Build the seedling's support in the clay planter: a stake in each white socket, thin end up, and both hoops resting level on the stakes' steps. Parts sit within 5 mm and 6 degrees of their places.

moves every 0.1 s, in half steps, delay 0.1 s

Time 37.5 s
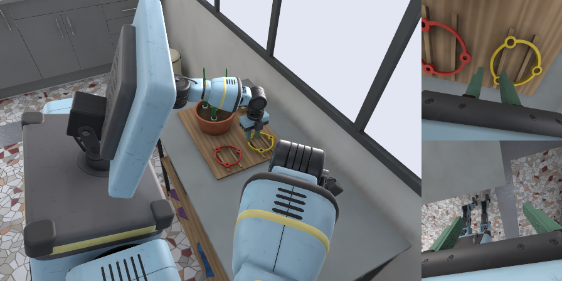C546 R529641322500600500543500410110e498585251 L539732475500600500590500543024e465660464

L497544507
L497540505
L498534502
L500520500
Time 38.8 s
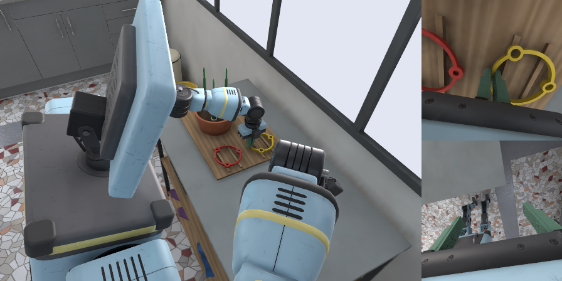C546 R529641323500600500543500410110e498585251 L539743476500600500591500542006e466665461

L498460500
L489440508e477458531
L476428515
L467416521
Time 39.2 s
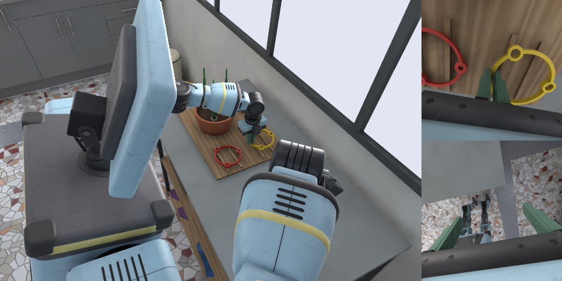C546 R529641322500600500544500410110e498585251 L537733477500600500591500542006e462658468

L462410524
L460408524
L460406524500500500500e454450533
L460406524e454450527
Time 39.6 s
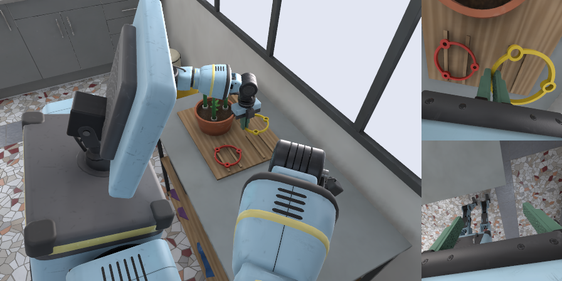C546 R529641323500600500543500410110e498585251 L529714482500600500590500543006e451648476

L460408524e458456522
L460408526e461460518
L460408526e460462514
L460406526e463462511
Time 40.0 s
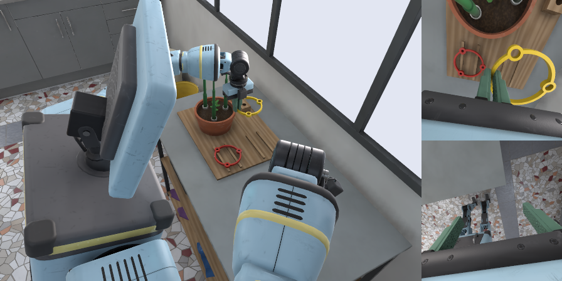C546 R529641323500600500543500410110e498584251 L520694488500600501590500543006e442638481

L458410526e465464509
L455412529
L447418533500500500500
L435436541
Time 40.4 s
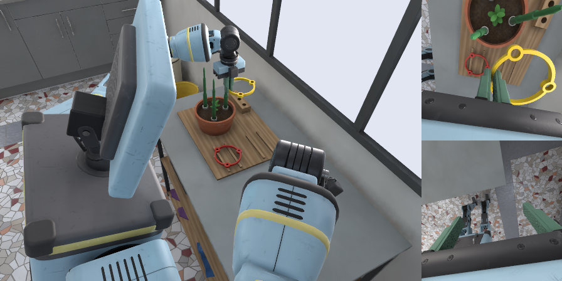C546 R529641322500600500544500410110e498585251 L511674494500600500590500543006e434632483

L426456547
L422478552
L426494549
L442502538e451502510
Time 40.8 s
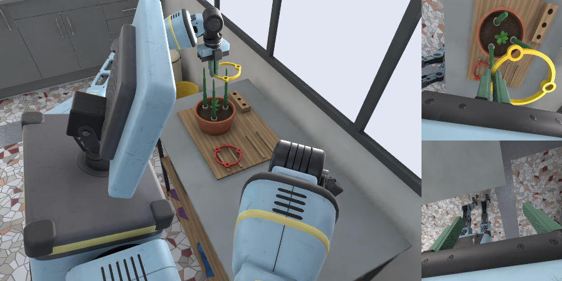C546 R529641323500600500544500410110e498585251 L495666504500600500590500543006e420632486

L462502524500500500500
L482500512
hold
hold
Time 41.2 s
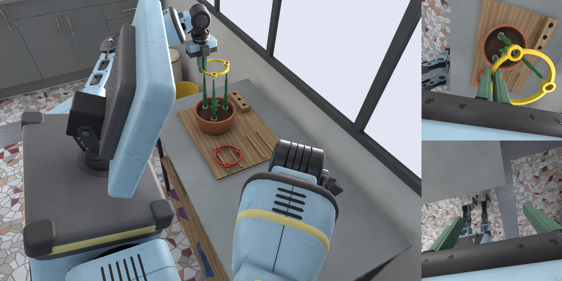C546 R529641322500600500543500410110e498584251 L488666508500600500590500543006e416632487

L501512504500502502500
L500524508502504502500
L500532508
L499532504
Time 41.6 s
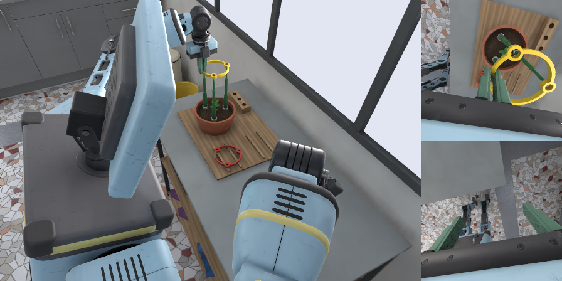C546 R529641323500600500543500410110e498584251 L488670509499600501591500541006e416633487

L500540500
L500546500
L500544500
L500536500
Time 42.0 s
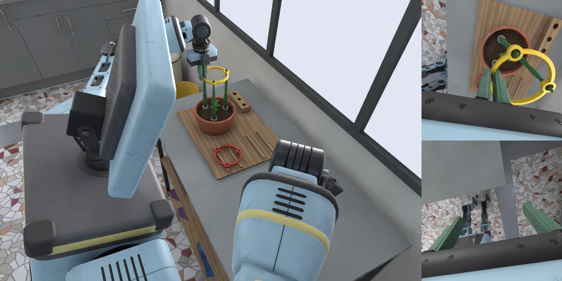C546 R529641323500600500544500410110e498584251 L487679510499600501591500541006e414637488

L500520500
hold
hold
L500502498
L500504498
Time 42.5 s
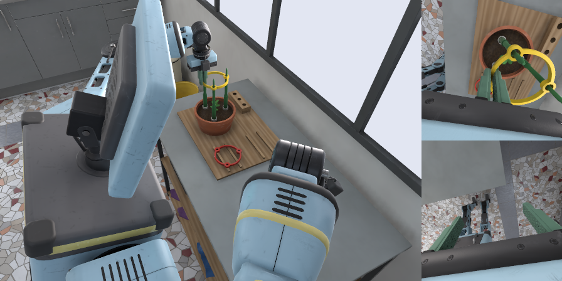C546 R529641322500600500543500410110e498584251 L487682510500600501591500541006e414638488

L500508498
L500512498
L500516500
L500516500
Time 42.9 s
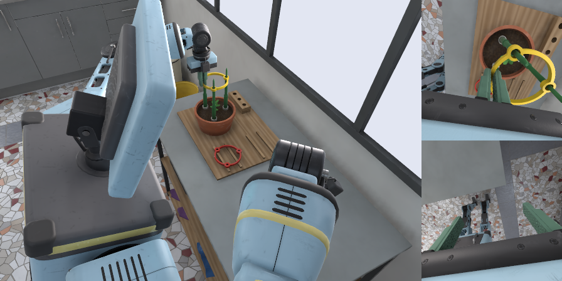C546 R529641323500600500543500410110e498584251 L487684509500600501591500541006e413639488

hold
L500502500
hold
hold
L500516500
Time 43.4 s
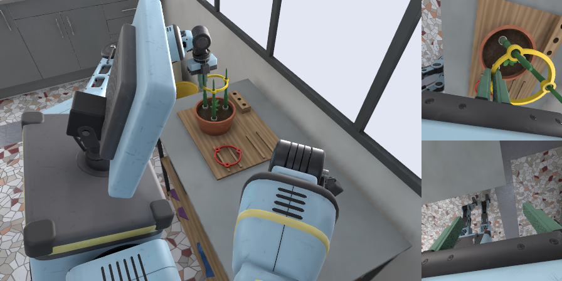C546 R529641323500600500543500410110e498584251 L487686509500600501591500541006e413639488

L502536500
L500554502
L500562502e496512501
L500560500
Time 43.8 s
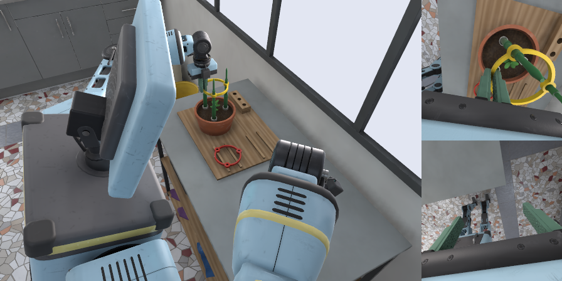C546 R529641323500600500543500410110e498584251 L487695509499600501591500541006e413642488

L500548500
L500536500
L500524500
L500512500
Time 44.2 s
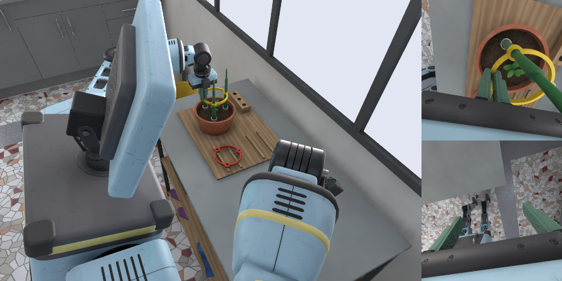C546 R529641323500600500543500410110e498584251 L487704509500600501591500541006e413644488

hold
hold
L500500502500502502516
hold
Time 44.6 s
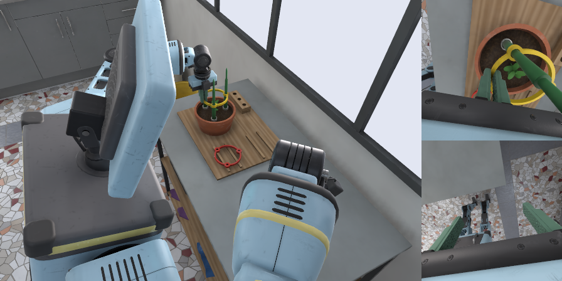C546 R529641322500600500543500410110e498584251 L487705509500600501591500541006e413645488

L500500500500500500500
hold
hold
L500500500
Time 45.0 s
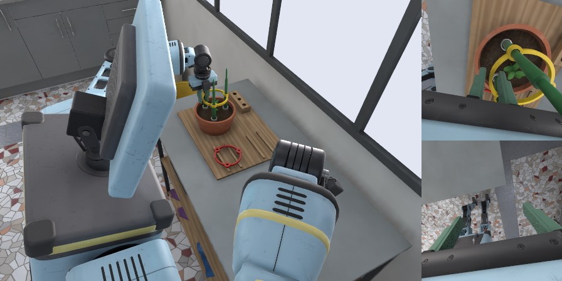C546 R529641323500600500543500410110e498584251 L487705509499600501591500540022e413645488

hold
hold
L498484500
L493466497
L469462486
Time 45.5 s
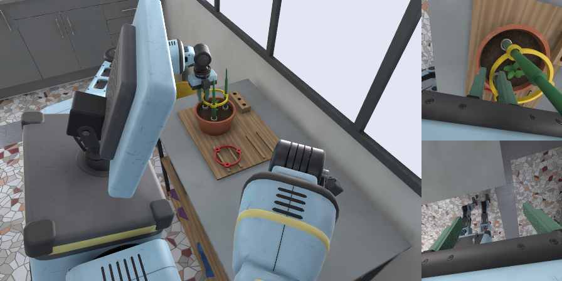C546 R529641323500600500543500410110e498584251 L487702509500600501591500540022e412644488

L441474471500500500508
L440492451
L456514433
L496534425
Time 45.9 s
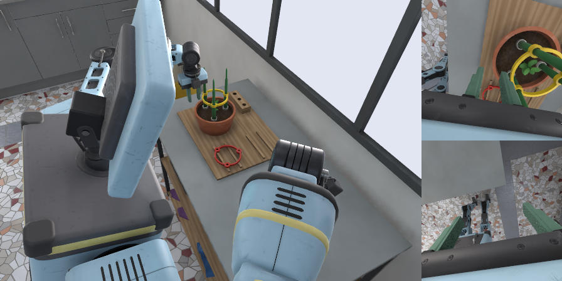C546 R529641323500600500544500410110e498584251 L476700499500600501591499540030e399644488

L530546425498498502500e529502503
L547552428e549500503
L547552428
L547552428
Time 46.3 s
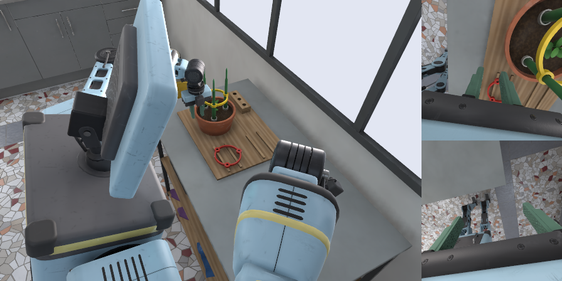C546 R529641323500600500543500410110e498584251 L484710483499600501591500541030e408645489

L547554428500498498500
L547552428500498498500
L547550428
L544548432e567514487
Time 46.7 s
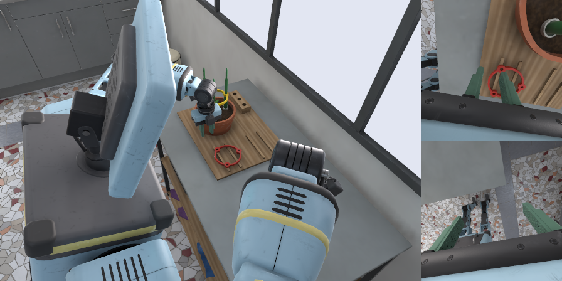C546 R529641323500600500544500410110e498584251 L494722467499600501591500542030e421650487

L539544437e560512486
L530532454
L520522468
L509510486
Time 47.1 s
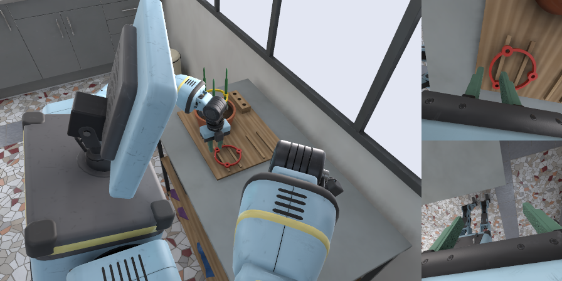C546 R529641322500600500544500410110e498585251 L501729457500600501591500542030e432652485

hold
L500500500
hold
L500502500500498500494
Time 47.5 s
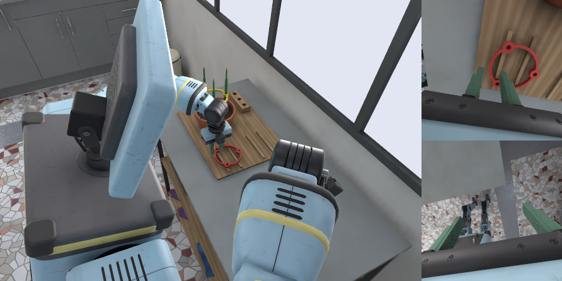C546 R529641323500600500544500410110e498585251 L501730456500600501591500542030e432652485

L500518500
L500536498
L500546498498500500500
L502544498
